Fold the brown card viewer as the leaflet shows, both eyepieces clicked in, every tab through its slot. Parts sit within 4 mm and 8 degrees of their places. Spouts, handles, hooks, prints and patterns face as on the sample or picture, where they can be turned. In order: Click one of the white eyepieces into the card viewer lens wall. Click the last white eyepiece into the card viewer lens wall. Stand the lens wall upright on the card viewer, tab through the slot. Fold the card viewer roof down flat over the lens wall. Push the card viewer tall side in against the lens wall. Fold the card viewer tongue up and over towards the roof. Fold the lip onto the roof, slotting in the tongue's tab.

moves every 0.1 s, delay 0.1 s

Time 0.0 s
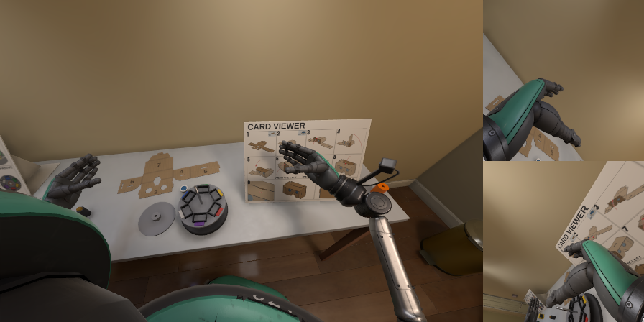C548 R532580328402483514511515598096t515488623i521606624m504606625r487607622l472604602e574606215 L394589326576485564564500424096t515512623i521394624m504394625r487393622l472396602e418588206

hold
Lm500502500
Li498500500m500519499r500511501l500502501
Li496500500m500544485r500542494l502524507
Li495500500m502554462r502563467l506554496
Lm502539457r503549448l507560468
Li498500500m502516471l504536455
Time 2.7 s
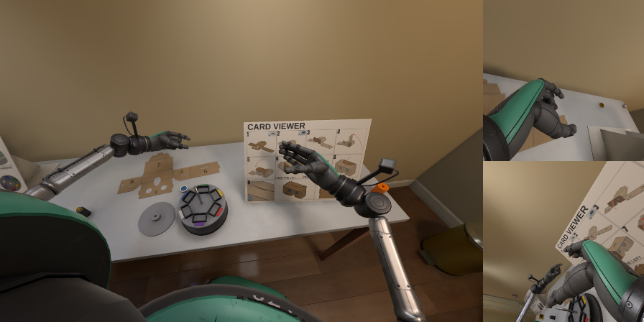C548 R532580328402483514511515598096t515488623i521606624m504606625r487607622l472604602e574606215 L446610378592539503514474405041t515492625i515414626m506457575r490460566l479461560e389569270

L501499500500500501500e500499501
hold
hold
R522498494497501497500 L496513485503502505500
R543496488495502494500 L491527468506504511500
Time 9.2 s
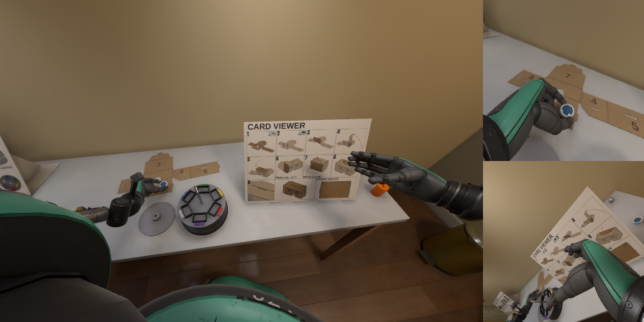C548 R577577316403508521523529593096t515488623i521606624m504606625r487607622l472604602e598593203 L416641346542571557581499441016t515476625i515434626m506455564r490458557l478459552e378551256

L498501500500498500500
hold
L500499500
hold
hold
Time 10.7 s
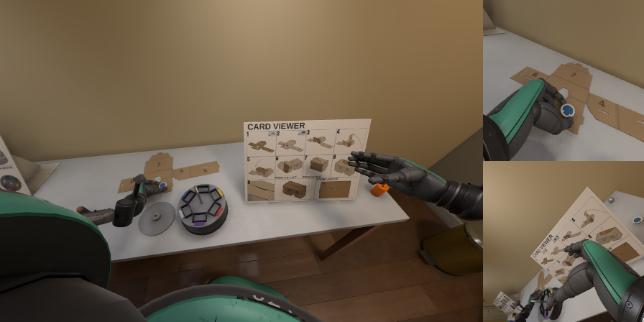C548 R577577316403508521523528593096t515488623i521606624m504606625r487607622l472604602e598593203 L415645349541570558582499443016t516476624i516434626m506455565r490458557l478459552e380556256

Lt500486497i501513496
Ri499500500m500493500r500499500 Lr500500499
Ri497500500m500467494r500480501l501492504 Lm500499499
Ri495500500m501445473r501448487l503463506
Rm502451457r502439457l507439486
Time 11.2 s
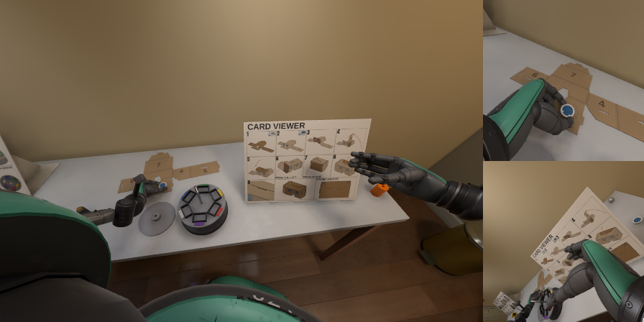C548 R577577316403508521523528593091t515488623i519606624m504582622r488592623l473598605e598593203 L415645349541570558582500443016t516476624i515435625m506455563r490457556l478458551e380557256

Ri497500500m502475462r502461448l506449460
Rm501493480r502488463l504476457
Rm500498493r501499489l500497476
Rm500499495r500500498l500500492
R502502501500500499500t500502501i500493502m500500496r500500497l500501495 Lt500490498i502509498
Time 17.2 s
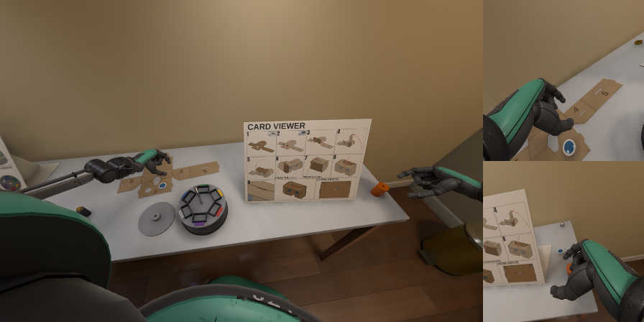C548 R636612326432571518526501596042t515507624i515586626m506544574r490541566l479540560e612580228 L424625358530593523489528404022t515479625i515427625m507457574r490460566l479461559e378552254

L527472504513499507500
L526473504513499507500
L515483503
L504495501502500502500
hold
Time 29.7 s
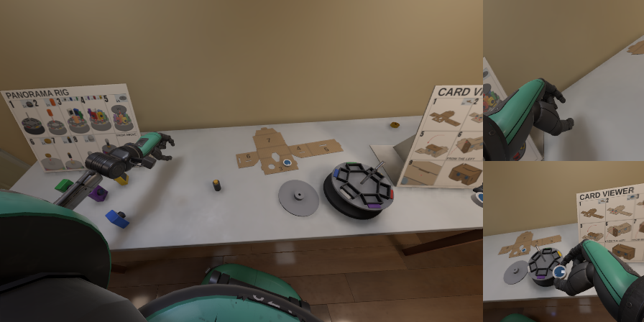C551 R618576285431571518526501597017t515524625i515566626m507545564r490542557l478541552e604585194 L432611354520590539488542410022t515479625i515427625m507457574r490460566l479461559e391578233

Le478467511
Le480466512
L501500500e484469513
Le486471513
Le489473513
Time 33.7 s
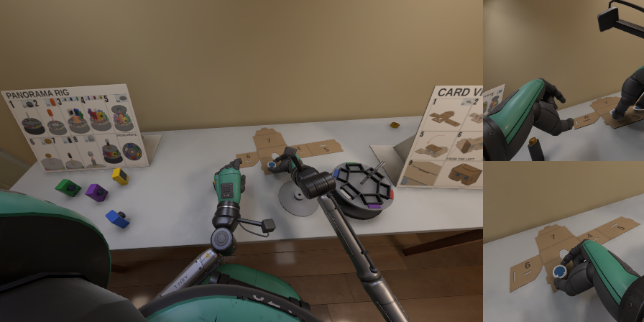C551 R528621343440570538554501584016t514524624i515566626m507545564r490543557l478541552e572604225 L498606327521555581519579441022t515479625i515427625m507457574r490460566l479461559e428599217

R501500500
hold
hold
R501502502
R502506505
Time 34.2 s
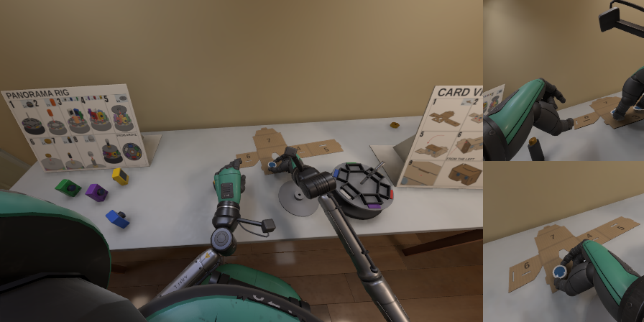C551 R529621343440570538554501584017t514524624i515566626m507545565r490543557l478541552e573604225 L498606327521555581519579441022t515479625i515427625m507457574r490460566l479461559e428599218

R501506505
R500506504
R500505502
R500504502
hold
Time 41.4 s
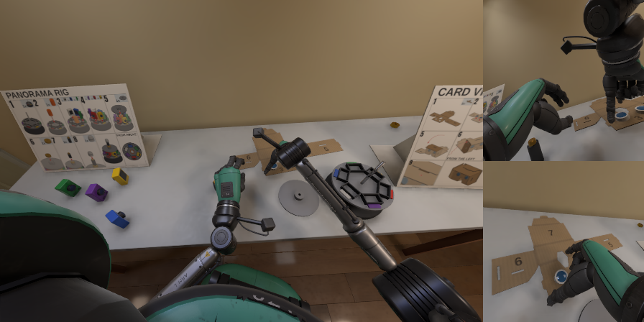C551 R528620346473595516553501585071t515489623i515605624m506544574r490541566l478539559e575595248 L498606328521555581519579441026t515474624i524433625m506432625r490460566l478460559e428599218

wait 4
Rt500503501i500497501
R500501499t500510502i500489502
R500503499t500515501i500484500
R501504498t500512499i500487496
R501504498t500508495i500489489
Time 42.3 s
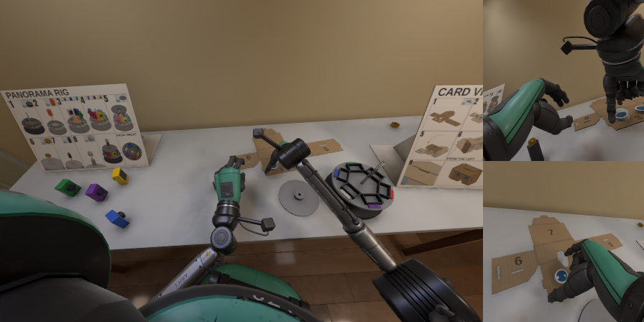C551 R528621346473595516553501585051t515501625i515591625m506544574r490541566l478539559e575595248 L498606328521555581519579441026t515474624i524433625m506432625r490460566l478460559e428599218

R501503499t500508489i501489484
R501503499t501511484i501491488
R501504498t501508489i501497494
R500504498t500505493i500499498
R500503499t499502498i500499499r500500499
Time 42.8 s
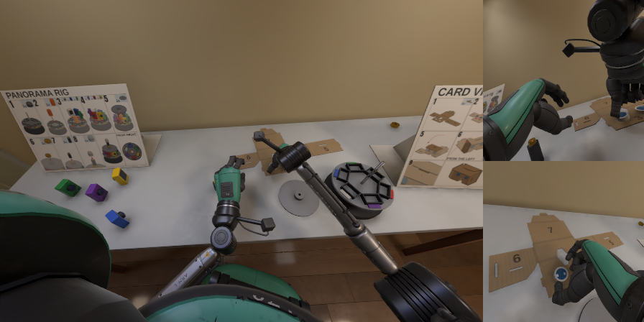C551 R529622345473595516553501585030t516515609i516577608m506544574r490541566l478539559e575596247 L498606328521555581519579441026t515474624i524433625m506432625r490460566l478460559e428599218

R500503499t500504499i501496499m500500498r500500498l501500499
R501504498t500501499i500499500m500499500r500499500l501500500
R501505498i500501500r500500501
R500507499m500500501r500500501l500500501
R500509500
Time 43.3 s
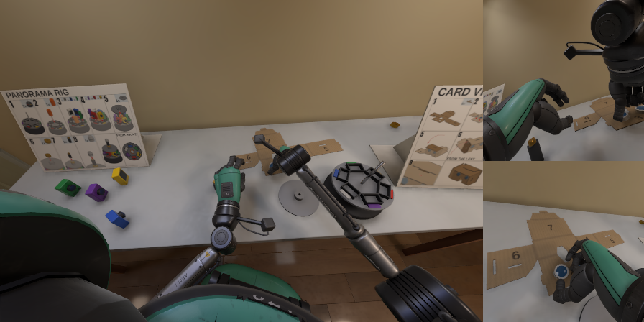C551 R529625345473595516553501585026t516518607i516575607m506543574r490540566l479539559e575596245 L498606328521555581519579441026t515474624i524433625m506432625r490460566l478460559e428599218

R500507500
hold
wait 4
R499499500
hold
hold
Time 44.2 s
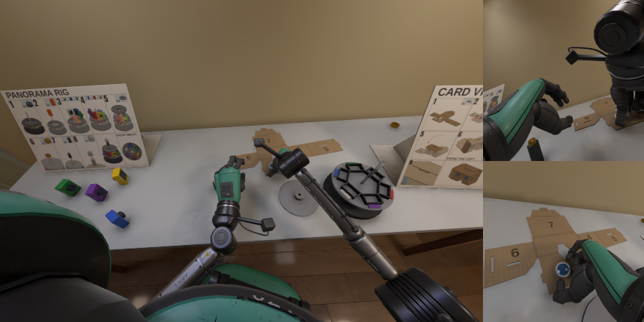C551 R529627345473595516553501585027t516518607i516576607m506544574r490540566l479539560e575597245 L498606328521555581519579441026t515474624i524433625m506432625r490460566l478460559e428599218

hold
R500501500
R500503500
R500505500
R500506500
R500505499
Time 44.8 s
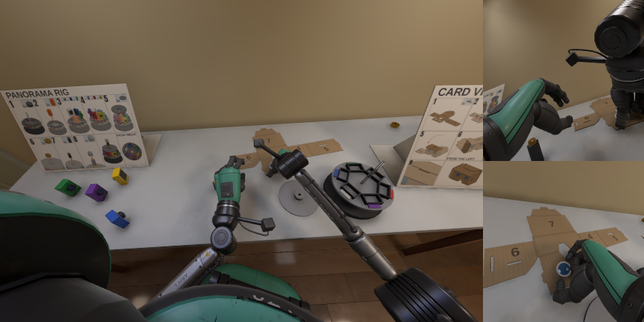C551 R529628345473595516553501585027t516518606i516576607m506544574r490540566l479539560e575597245 L498606328521555581519579441026t515474624i524433625m506432625r490460566l478460559e428599218

R500500499
Ri500500501
Rt500499500
R500500500
hold
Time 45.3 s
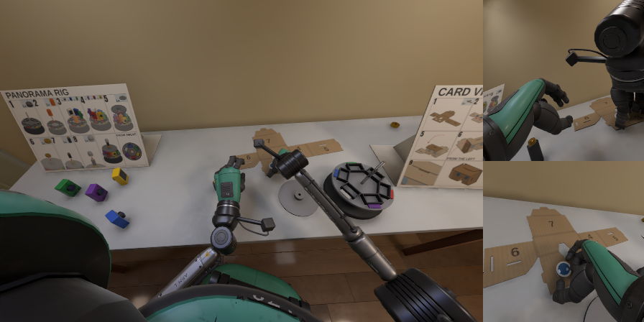C551 R529628345473595516553501585027t516518606i516576607m506544574r490540566l479539560e575597244 L498606328521555581519579441026t515474624i524433625m506432625r490460566l478460559e428599218

R500500500
Rt501505500i500495500
Rt501511500i501490500
Rt501511500i501488500
Rt501508500i501490500
Rt499495499i500499499
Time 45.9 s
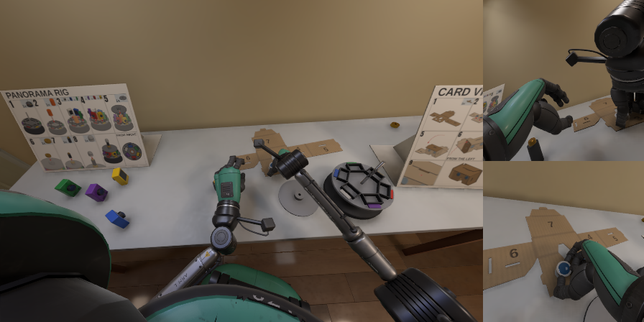C551 R529628345473595516553501585016t517525607i517568608m506544574r490540566l479539560e575597244 L498606328521555581519579441026t515474624i524433625m506432625r490460566l478460559e428599218

Rt500497498i501497497m500500498r500500498l500500498
Rt500501498i501497497m500500497r500500497l501500497
Rt500501500i500500499m500500497r500500497
Rt500502500i500498501m500500497r500500497l501501497
Rt500502500m500500497r500500497
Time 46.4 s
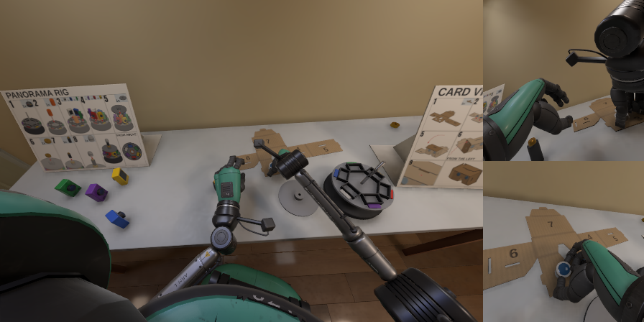C551 R529628345473595516553501585018t517523606i517567607m506544571r490540563l479539557e575597244 L498606328521555581519579441026t515474624i524433625m506432625r490460566l478460559e428599218

Ri500497500m500500497
Rt500503499i500496499m500500497r500501498l500501499
Rt500502499
Rr500501499
hold
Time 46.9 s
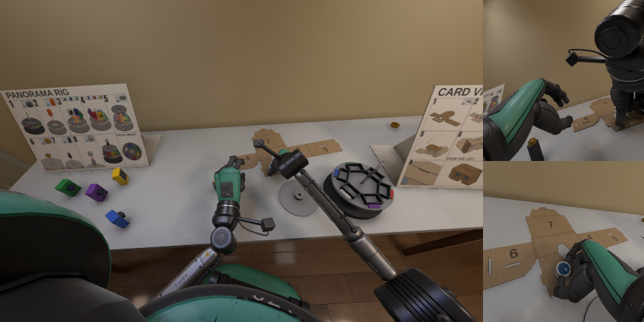C551 R529628345473595516553501585016t517525606i517567608m506544567r490541560l479541554e575597244 L498606328521555581519579441026t515474624i524433625m506432625r490460566l478460559e428599218

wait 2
R500499500
R500497500
R500493500
R500493500
hold
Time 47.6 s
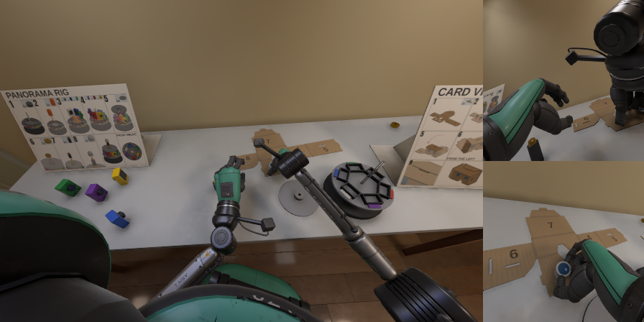C551 R529626345473595516553501585016t517525606i517567608m506544567r490541560l479541554e575597245 L498606328521555581519579441026t515474624i524433625m506432625r490460566l478460559e428599218

R500499500
R500499500
hold
R498500499
R495501496
R494502495
R497504498
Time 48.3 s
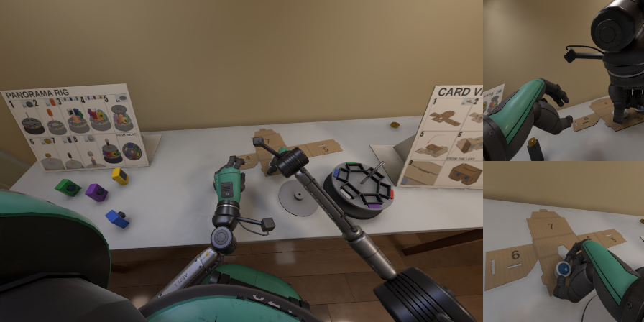C551 R528626344473595516553501585016t517525606i517567608m506544567r490541560l479541554e574597245 L498606328521555581519579441026t515474624i524433625m506432625r490460566l478460559e428599218

R500505500
R502505501
R502504501
hold
hold
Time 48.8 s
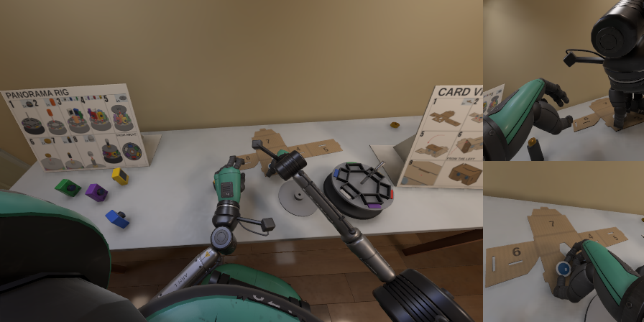C551 R528628344473595516553501585016t517524606i517567608m506544567r490541560l479541554e574597244 L498606328521555581519579441026t515474624i524433625m506432625r490460566l478460559e428599218

hold
R500500500499500500500t500501500i500498500
Rt500499500i500501500
hold
R500499500t500498500i500502500
R500497500t500497500i500503500
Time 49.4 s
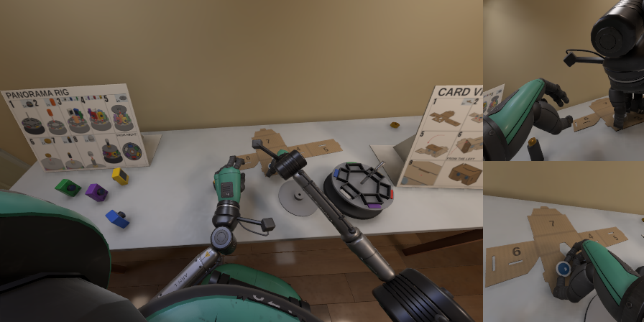C551 R528628344473595515553502585017t517523607i517568608m506544567r490541560l479541554e574597244 L498606328521555581519579441026t515474624i524433625m506432625r490460566l478460559e428599218

R500491500t499494501i499507500m500500501r500500501
R499485501t499494500i499508499m500500504r500500502l500500502
R499481501t499497500i499505500m500500505r500500503
R499482501m500500505r500500503
R500488500l500500502
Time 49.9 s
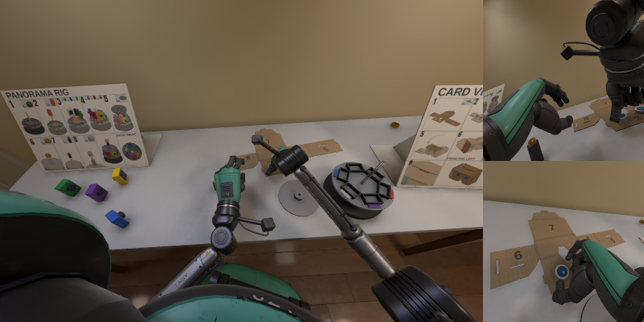C551 R527623344473595515553502585028t516517607i516576608m506544570r490541562l479541556e574597246 L498606328521555581519579441026t515474624i524433625m506432625r490460566l478460559e428599218

Rm500500502r500500502
hold
Rm500500501r500500502l500499501
Rr500499501
Rt501499503i499503505
Rt502492512i499512513l501500501
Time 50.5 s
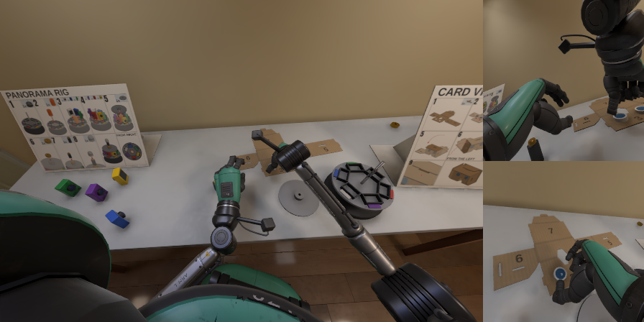C551 R527620344473595515553502585029t516517608i516578610m506543574r490540566l478540558e574596246 L498606328521555581519579441026t515474624i524433625m506432625r490460566l478460559e428599218

Rt501481516i499522515
Rt497475511i500523508l500499501
Rt499481504i501513502l500499501
Rt500490500i501505500
Rt499496499
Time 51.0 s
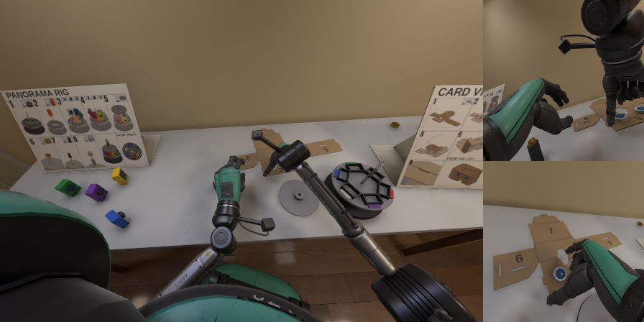C551 R527620344473595515553502585070t516490624i515605624m506543574r490540566l479539560e574596246 L498606328521555581519579441026t515474624i524433625m506432625r490460566l478460559e428599218

Rt499499500
Rt499502501i500498501
Rt500508501i500493501
R500500500t500511501i500489501
Rt500512500i500487500
Rt500512500i500487500
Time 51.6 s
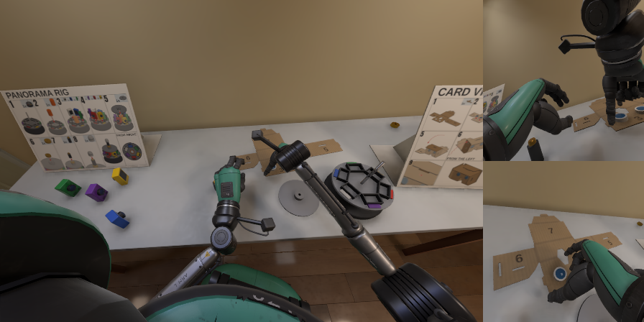C551 R527620344473595515553502585054t515499624i515593625m506543574r490540566l479539560e574596246 L498606328521555581519579441026t515474624i524433625m506432625r490460566l478460559e428599218

Rt500513500i500487500
Rt500514500i500486500
Rt500513500i500489500
Ri500495500
Rt500502500i500497500
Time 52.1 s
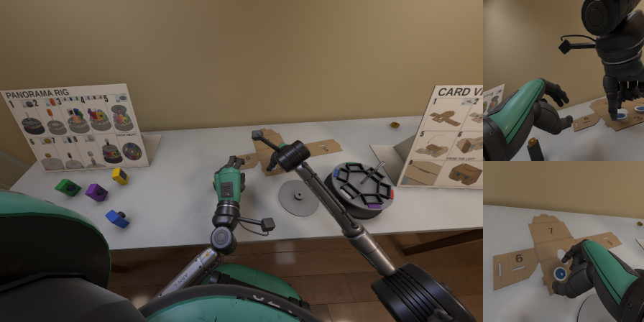C551 R527620344473595515553502585027t515518624i515575625m506543574r490540566l479539560e574596246 L498606328521555581519579441026t515474624i524433625m506432625r490460566l478460559e428599218

Rt500502500
Rt500501500i500497500
Rt500506499i500493499m500500498r500500498l500501498
Rt500501500i500499500m501500500r500500501l500501500
Ri500502500m500500501r500500501
R500500500i499503501l500500501
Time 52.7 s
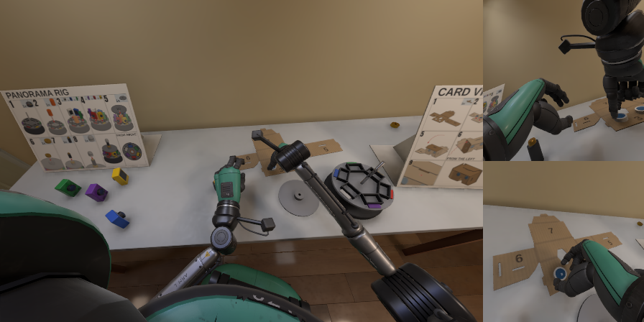C551 R527620344473595515553502585021t515522624i516571625m507543574r490540566l479540559e574596246 L498606328521555581519579441026t515474624i524433625m506432625r490460566l478460559e428599218

hold
R500501500
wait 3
R500500500
hold
R500501500
hold
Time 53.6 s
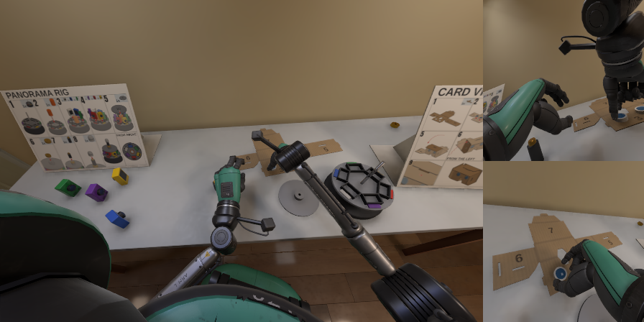C551 R527621344473595515553502585022t515521624i515573626m506543574r490540566l478540560e574596246 L498606328521555581519579441026t515474624i524433625m506432625r490460566l478460559e428599218

hold
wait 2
R501499501501501500500
R507494506507500502500
R512490511513500503500
R511494509512500501500
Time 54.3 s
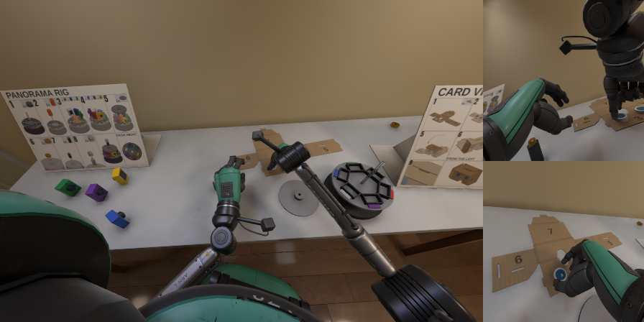C551 R528620345472594519553499585022t515521624i515573626m506543574r490540566l478540560e575597245 L498606328521555581519579441026t515474624i524433625m506432625r490460566l478460559e428599218

R506502505507500498500
R502509503503500496500e503499499
R500513501
R500515500500500499500
R501518499
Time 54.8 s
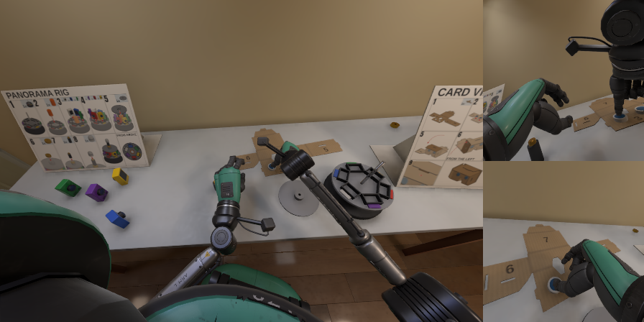C551 R532621349474592530553487584022t516521624i515573626m506543574r490540566l478540560e578597243 L498606328521555581519579441026t515474624i524433625m506432625r490460566l478460559e428599218

R501519500
Rt497497501
Rt495496502
Rt495495502
R500515502t494495502
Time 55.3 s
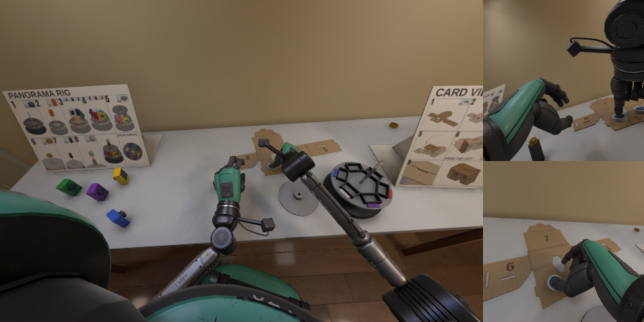C551 R532621349473591530552488584020t518524623i515573626m506543574r490540566l478540560e578597243 L498606328521555581519579441026t515474624i524433625m506432625r490460566l478460559e428599219

R500507502t494494502
R500496502t493494501
R500489502t493493501
R501484500
R505488498500496502500t501501500
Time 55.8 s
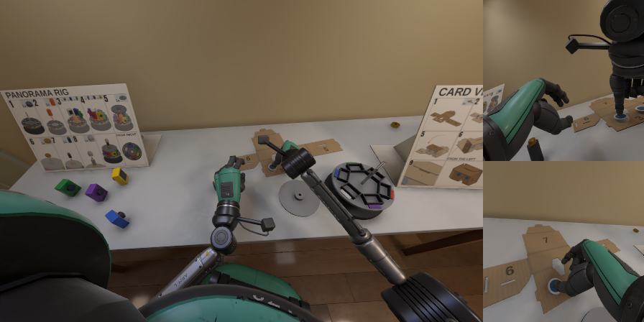C552 R532618348474592529553488584026t511518625i515573626m506543574r490540566l478540560e577596243 L498606327521555581519579441026t515474624i524433625m506432625r490460566l478460559e428599217

R511497498498492505500t503503499
R517505499497489508500t504503499
R519509499497487509500
R520509498497486509500t501501500e528490492
R519508498497487509500
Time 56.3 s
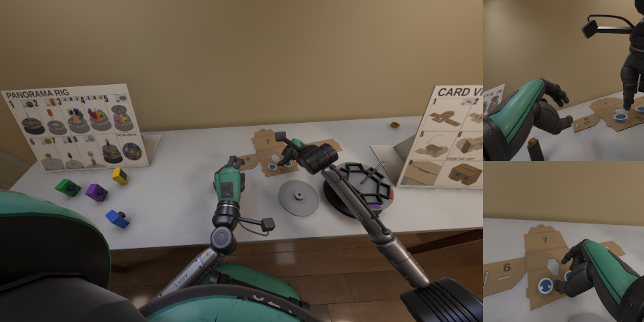C551 R537618348462590521541496591023t515520624i515573626m506543574r490540566l478540560e585595241 L498606328521555581519579441026t515474624i524433625m506432625r490460566l478460559e428599218

R513505499498492506500
hold
hold
hold
hold
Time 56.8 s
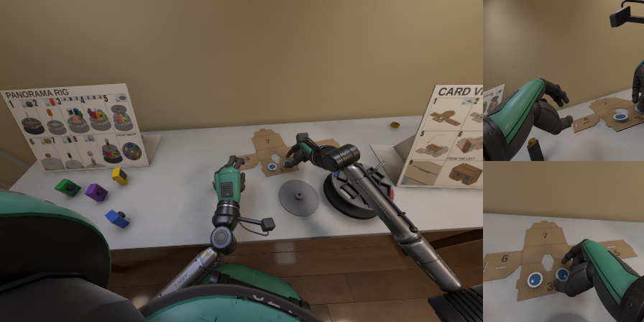C551 R542620347452587513529501596022t515521625i515573626m506543574r490540566l478540560e592591239 L498605328521555581519579441026t515474624i524433625m506432625r490460566l478460559e428599218

R500499499500505500500 L517503501500499500500e507507514
R500499499500509500500 L534507501e515513527
R500499499500507500500 L543508502500499500500e521515534
R500500500500503500500 L543508502500499500500e523513535
R500500500 L542508502499498500500e525510535
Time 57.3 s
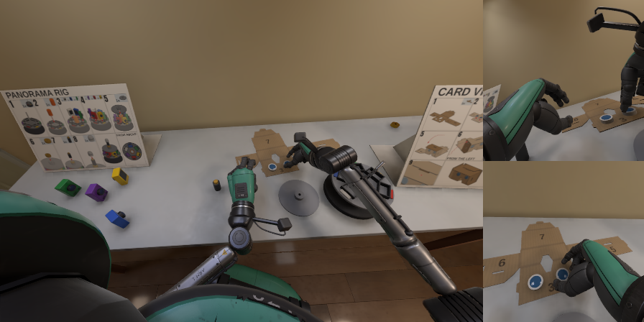C551 R542620347453587517537501593022t515521625i515573626m506543574r490540566l478540560e590593238 L510608328520555581520579442026t515474624i524433625m506432625r490460566l478460559e433603227

L539508501e525507532
L525504501e516503520
L509501500e505501508
L500500499500500500500
hold
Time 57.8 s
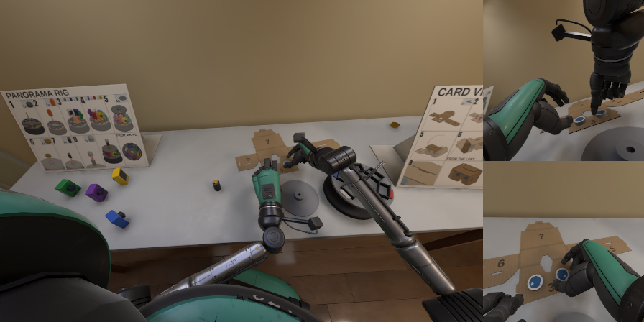C551 R542620347453587518538501593022t515521625i515573626m506543574r490540566l478540560e590593238 L525611329518556581521578441026t515474624i524433625m506432625r490460566l478460559e443607239

hold
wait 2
L500499499
L500499498
L500499498
hold
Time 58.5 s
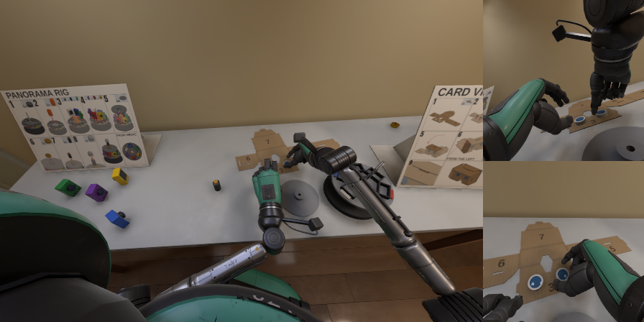C551 R542620347453587518538501593022t515521625i515573626m506543574r490540566l478540560e590593238 L525610328518555581521578442026t515474624i524433625m506432625r490460566l478460559e443607239

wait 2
Rt500498500i500502500
Rt500491501i500511501
Rt500480501i500520501
Rt500477500i500527498
Rt500478498i500518498
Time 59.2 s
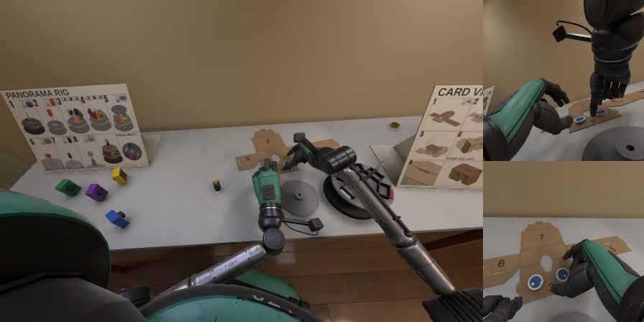C551 R542620347453587518538501593052t515502626i515595627m506543574r490540566l478540560e590593238 L525610328518555581521578442026t515474624i524433625m506432625r490460566l478460559e442607239

Rt500485497i500511497
hold
hold
hold
hold
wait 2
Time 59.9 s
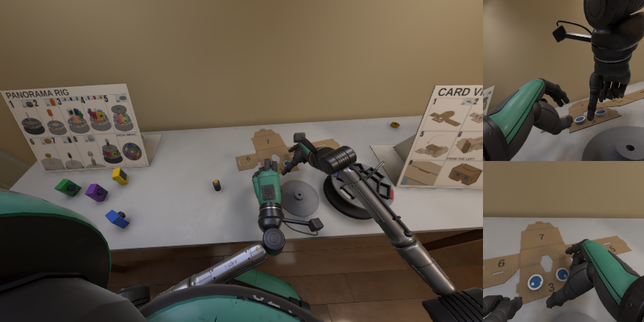C551 R542620347453587518538501593071t515488623i515604624m506543574r490540566l478540560e590593238 L525610328518555581521578442026t515474624i524433625m506432625r490460566l478460559e442607239

Rt500510501i500495501
Rt500516501i500489501
Rt500515498i500489500
Rt500512492i500493498
Rt501513484i500492490
Rt501510486i501488483
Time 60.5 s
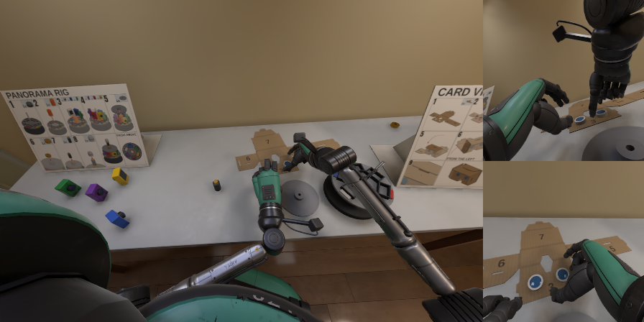C551 R542620347453587518538501593046t515506621i515590625m506543574r490540566l478540560e590593238 L525610328518555581521578442026t515474624i524433625m506432625r490460566l478460559e442607239

Rt500504492i501489485
Rt499501498i500501501
Rt500505498i500500503m500500498r500500498l501500499
Rt500500499i500500498m500501500r499500500l501499500
Rt500501500i500497496m500500499
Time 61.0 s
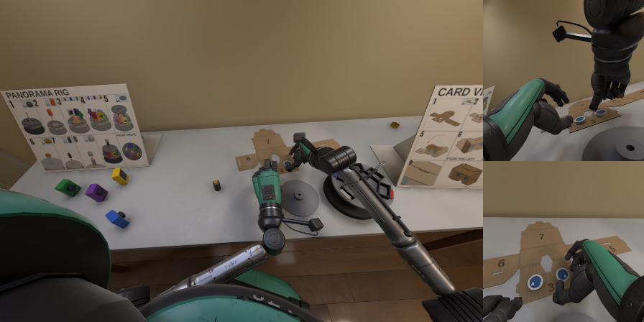C551 R542620347453587518538501593028t516518607i515579613m506544573r490540565l479539559e590593238 L525610328518555581521578442026t515474624i524433625m506432625r490460566l478460559e442607239

Rt501503500i501495496m500500498r500501498l500500498
Rt501500500i500499498m500500501r500500501l500501500
Rt500501499i500501499m500500501r500500501l500500501
Rt500498500i500501499
Ri500500499
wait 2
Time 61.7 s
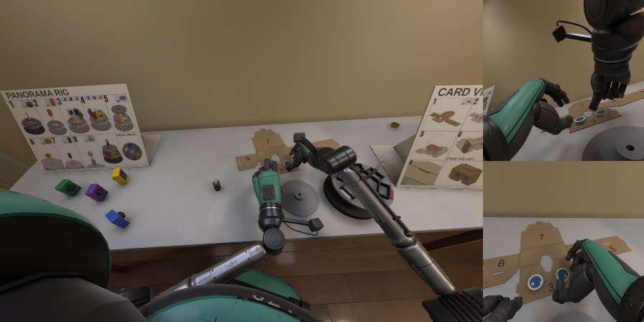C551 R542620347453587518538501593028t516517607i516576607m506544574r490540566l479539560e590593238 L525610328518555581521578442026t515474624i524433625m506432625r490460566l478460559e442607239

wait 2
R500501500
R500504500
R500509500
R500514499
R500517499
R500516500
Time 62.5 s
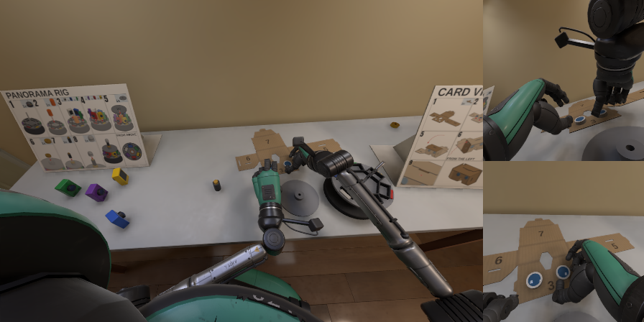C551 R542626347453587518538501593028t516517607i516576607m506544574r490540566l479539560e589594237 L525610328518555581521578442026t515474624i524433625m506432625r490460566l478460559e442607239

R499512500
hold
Rt499500500
hold
Ri500500501
Rt500506500i500496501 Li500499500
Rt501511500i501490501 Lt500496500i500501500m500502500r500500499e497500505
